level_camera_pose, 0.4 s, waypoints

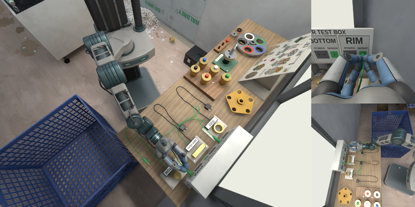R 112 700 -15, 69 4 -72, -53 71 -47, 0, tips 0 -11 156, 11 0 157, 0 8 157, -7 0 157. Base. Camera 834, -2 92 39, 100 2 0
R528675246569504428447571453000t500500500i500500500m500500500r500500500 B500500500

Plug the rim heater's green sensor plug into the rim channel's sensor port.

R528675247569504428447571453000t500512491i478500482m500481483r521500481
